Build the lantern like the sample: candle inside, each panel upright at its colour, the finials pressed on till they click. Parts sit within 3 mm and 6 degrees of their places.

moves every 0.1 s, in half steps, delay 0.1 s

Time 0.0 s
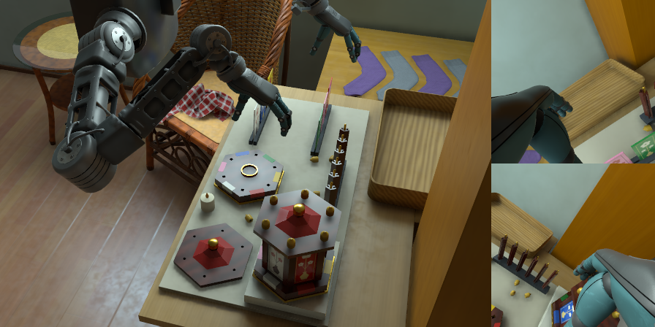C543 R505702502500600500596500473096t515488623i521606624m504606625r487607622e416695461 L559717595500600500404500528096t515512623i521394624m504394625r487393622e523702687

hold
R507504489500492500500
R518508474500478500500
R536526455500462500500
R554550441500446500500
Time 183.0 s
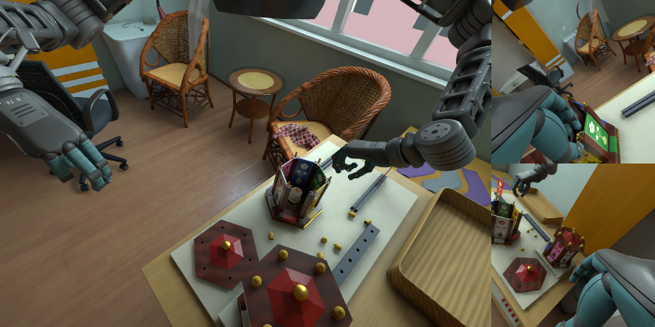C546 R438572312500600500589500454063t515508624i523586625m506586626r490540566e396543405 L577605352493600504570508429019t515470624i524437625m506436625r490460566e637524399

L614530541502502499500
L612532545502504499500
L610530546
L607530549
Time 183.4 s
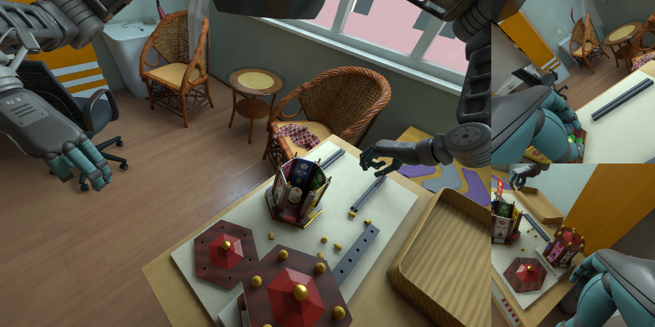C546 R438572312500600500589500454063t515508624i523586625m506586626r490540566e396543405 L602611361492600505568509428019t515470624i524437625m506436625r490460566e646522410

L606526557499502498500
L603520563e525482546
L598514567502502499500
L587508568
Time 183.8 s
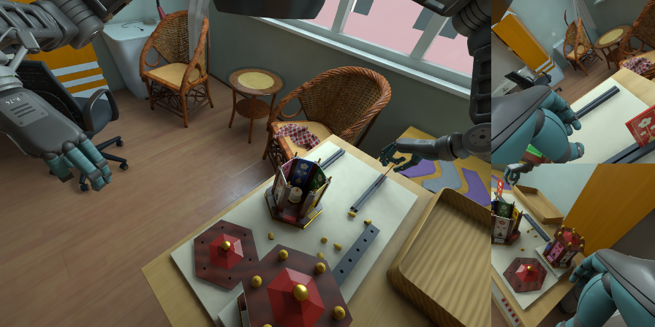C546 R438572312500600500589500454063t515508624i523586625m506586626r490540566e396543405 L625617373493600505568508427019t515470624i524437625m506436625r490460566e652520421

L570506570
L545510554
L520516532
L506514513
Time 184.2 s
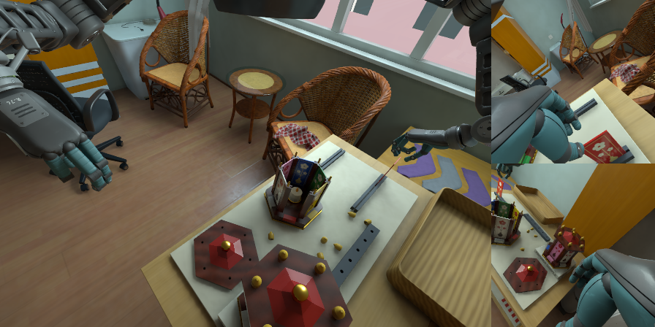C546 R438572312500600500589500454063t515508624i523586625m506586626r490540566e396543405 L641619387493600505567509427019t515470624i524437625m506436625r490460566e656517431

hold
hold
hold
L501504497503502501500
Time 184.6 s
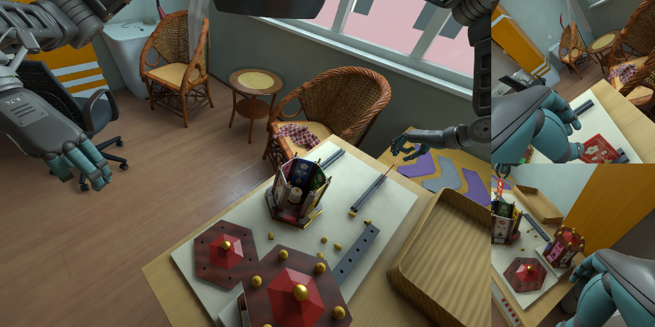C546 R438572312500600500589500454063t515508624i523586625m506586626r490540566e396543405 L642621388493600505567509427019t515470624i524437625m506436625r490460566e656517431

L504510498504504503500
L504514498503504501500
L503518501
L500530500
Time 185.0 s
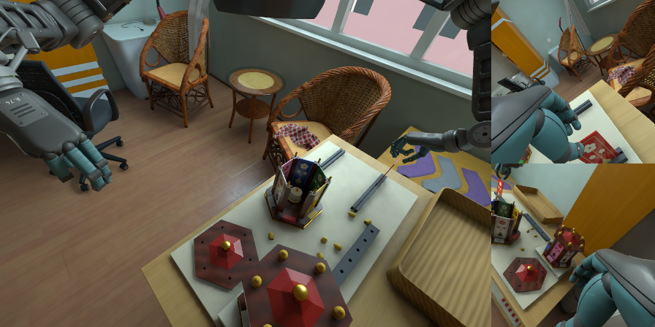C546 R438572312500600500589500454063t515508624i523586625m506586626r490540566e396543405 L642623388492599507565511425019t515470624i524437625m506436625r490460566e655519429

L500542500
L500530500
hold
hold
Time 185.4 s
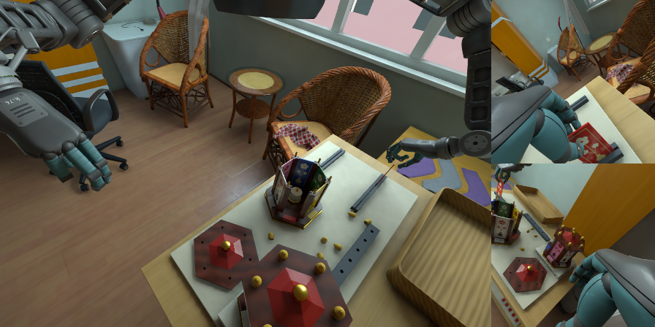C546 R438572312500600500589500454063t515508624i523586625m506586626r490540566e396543405 L642630388492599508566511425019t515470624i524437625m506436625r490460566e653523426

hold
L499502498t500495500i500505500m500504500
hold
L500502500i500506500m500504500
Lt500496500i500506500m500504500
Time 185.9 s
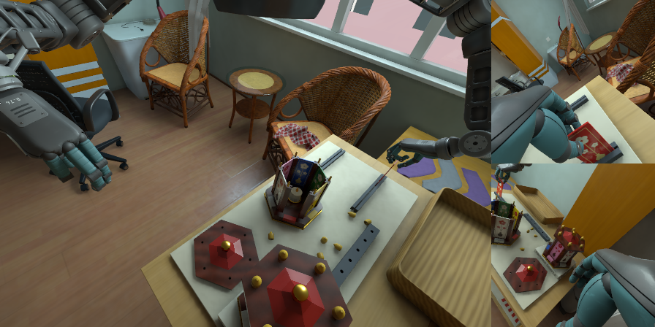C546 R438572312500600500589500454063t515508624i523586625m506586626r490540566e396543405 L642630388492599507566511425012t515467624i524440626m506439625r490460566e653523426

Lt500496500i500506500m500504500
Lt500496500i500506500m500504500
Lt500496500m500505500
Lt500501500i500502499m500505500
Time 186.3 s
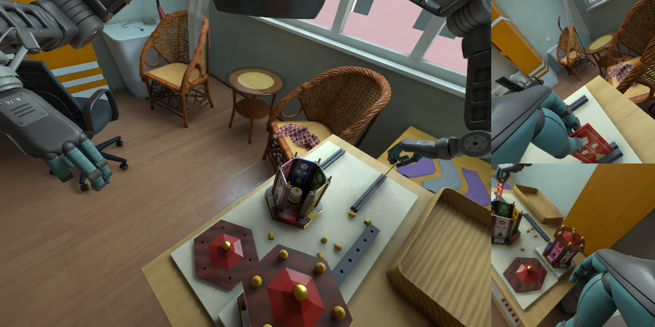C546 R438572312500600500589500454063t515508624i523586625m506586626r490540566e396543405 L642630388492599507566511425003t515463624i524446626m506444625r490460566e653523426

Lt500499500i499504499m501500500
L500498500t501492497i498506498m500501498r500500499
L500488500t502484495i498508497m500504497r500500497
L500478500t502481493i497510496m499506497
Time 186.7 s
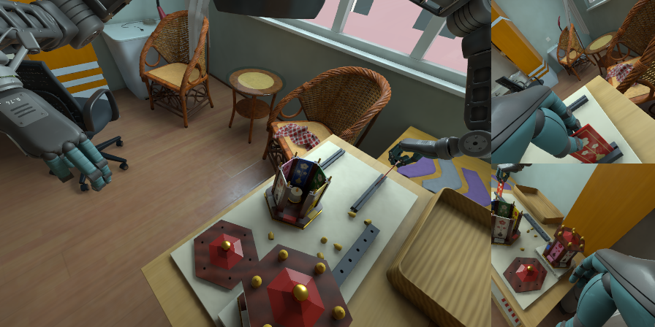C546 R438572312500600500589500454063t515508624i523586625m506586626r490540566e396543405 L642630388492599507566511425000t515463625i524448626m507447625r490460566e653523426

L502472499r500500497
L498470496i497511496r500500497
L482468482501494502500
L464464464500484500500m500506497r500499497
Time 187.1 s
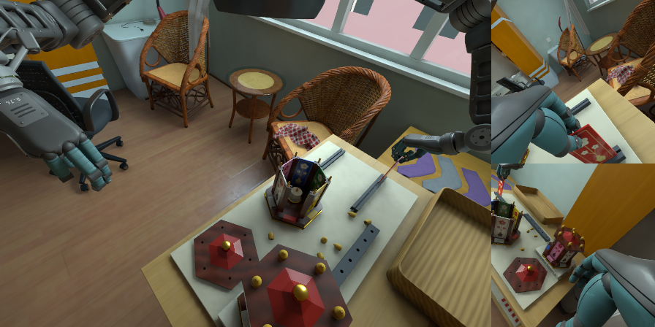C546 R438572312500600500589500454063t515508624i523586625m506586626r490540566e396543405 L642624388492599507566511425000t514461624i524449626m506447624r490459562e654520428

L444456445500472500500
L427446434500462500500e501484493
L418442429498458501500i497509496m499507496r500499497e502482495
L414440431498456501500e502484495
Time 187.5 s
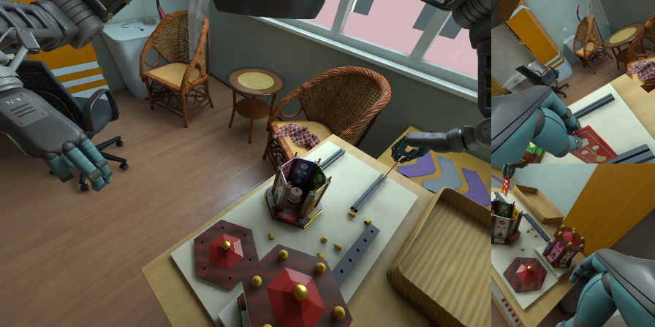C546 R438572312500600500589500454063t515508624i523586625m506586626r490540566e396543405 L631614377491599506579511439000t514461624i524449626m507447625r490458559e655518428

L413440436500454500500
L411440437500452500500
L410440440500450500500
L407440443500450500500
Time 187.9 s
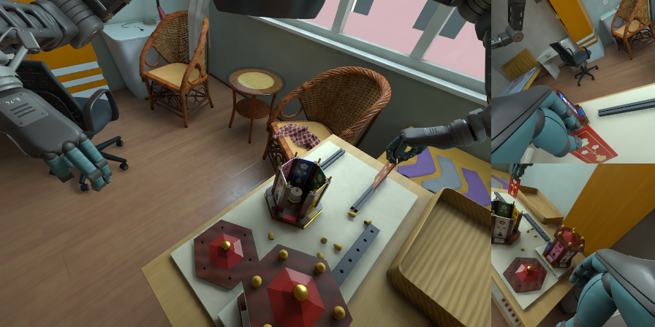C546 R438572312500600500589500454063t515508624i523586625m506586626r490540566e396543405 L612601363490600502595510469000t514461624i524449626m506447624r490458556e655514427

L404442447500448500500
L401442449499446498500
L399444454497442499500e499482489
L401448462498442501500
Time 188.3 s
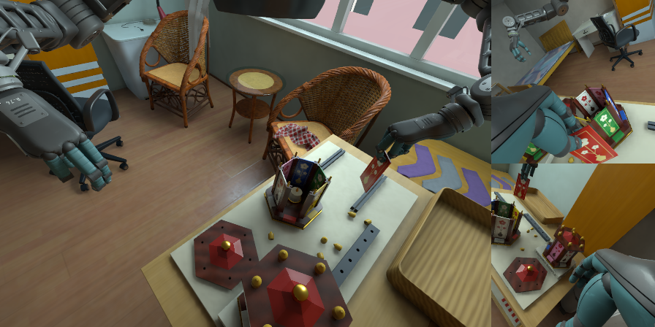C546 R438572312500600500589500454063t515508624i523586625m506586626r490540566e396543405 L591588351491600499599509507000t514461624i524449626m506447624r490458556e655513426

L412458472498446501500
L424468482500452500500
L430472485501456502500
L433476491501456502500
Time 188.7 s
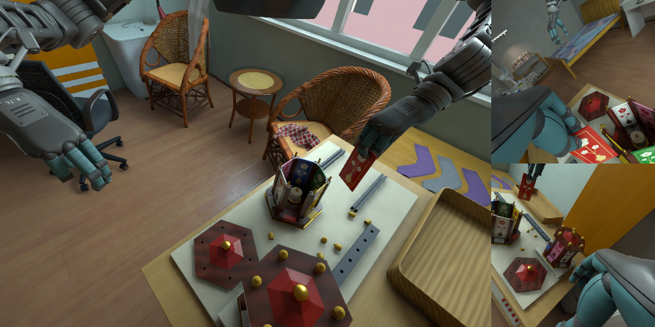C546 R438572312500600500589500454063t515508624i523586625m506586626r490540566e396543405 L572579345493600495589508545000t514461624i524449626m506447624r490458556e654510422

L437484494500456500500e488514472
L438488497498454501500e483532470
L438498502498450501500e473550464
L436512505500442500500e462568454
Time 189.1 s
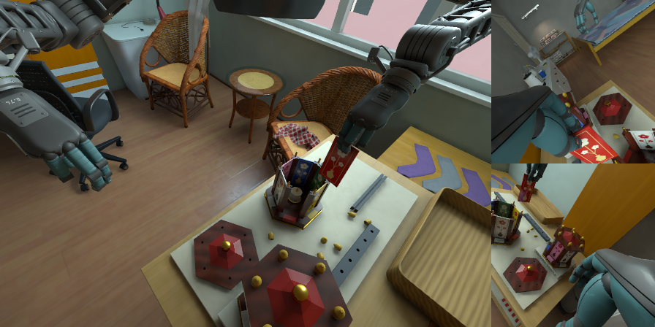C546 R438572312500600500589500454063t515508624i523586625m506586626r490540566e396543405 L558575343495600494569508572000t514461624i524449626m506447624r490458556e651513415

L444528508498442501500e454568452
L463538507498452501500
L485536505498468501500
L496522502
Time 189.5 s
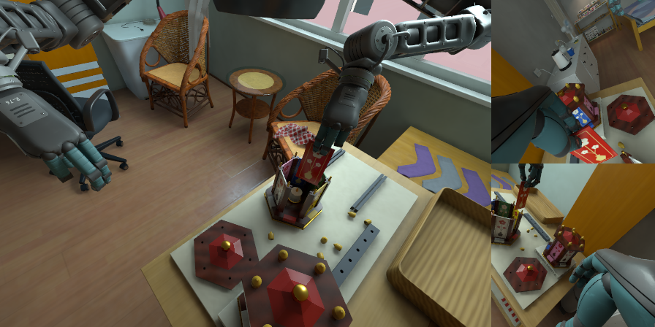C546 R438572312500600500589500454063t515508624i523586625m506586626r490540566e396543405 L546580345497600492536509593000t514461624i524449626m506447624r490458556e642526406

L500506500499496498500
hold
L500500500
L500504500500498500500
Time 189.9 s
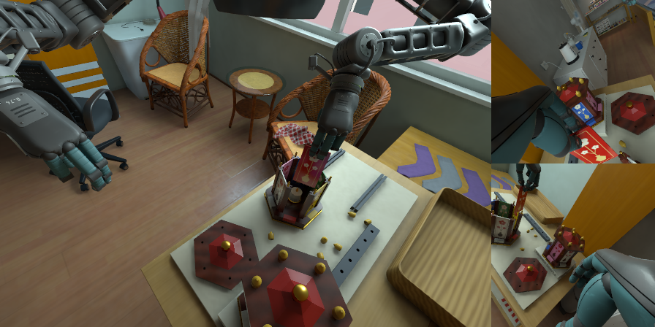C546 R438572312500600500589500454063t515508624i523586625m506586626r490540566e396543405 L546583345498600491530509595000t514461624i524449626m506447624r490458556e640528405

L501510497500492500500
L501516497500486500500
L499518498500484500500
L497518499500488500500
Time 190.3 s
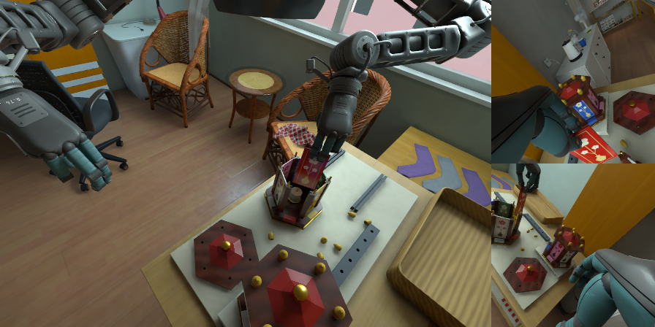C546 R438572312500600500589500454063t515508624i523586625m506586626r490540566e396543405 L546585345499600491524509597000t514461624i524449626m506447624r490458556e639530404

L499516498
L502514499
L500508500502500499500t503483493i498508497r500499499
hold
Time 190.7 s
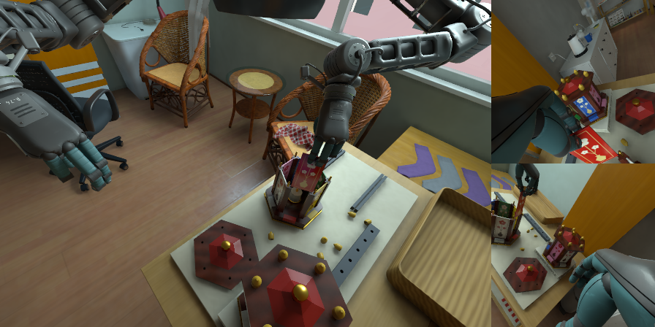C546 R438572312500600500589500454063t515508624i523586625m506586626r490540566e396543405 L546588344499600491519509598000t514461624i524449626m506447624r490458556e638532404

hold
hold
L500500500500502500500
L502500499501504502500
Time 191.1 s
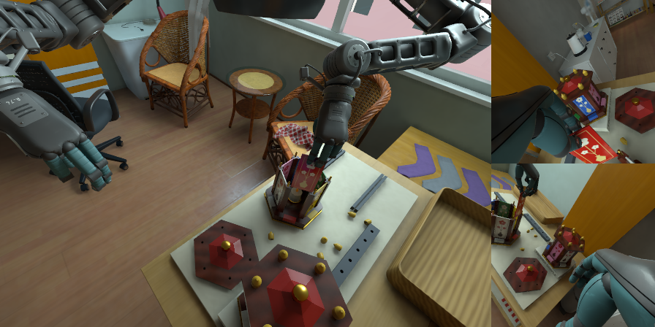C546 R438572312500600500589500454063t515508624i523586625m506586626r490540566e396543405 L546589344499600491519509598000t514461624i525449626m506447624r490457555e637532404

L502500499
L500500500
L498506501
L500510500
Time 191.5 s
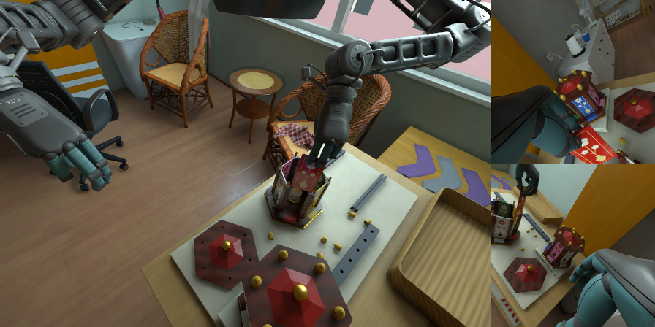C546 R438572312500600500589500454063t515508624i523586625m506586626r490540566e396543405 L546589344499600492521508597000t514461624i525449626m506447624r490457555e638532404

L500512500
L500512500
L500508500
hold
